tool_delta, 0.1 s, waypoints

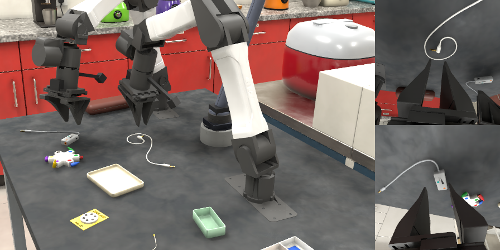R -301 485 1200, -13 97 -19, 91 4 -42, 38. L -113 488 1200, -21 96 20, -78 -4 -62, 22. Camera 1392, 1 38 92, 100 -2 0

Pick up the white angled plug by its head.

R499502502500500500500 L502499503500500499500
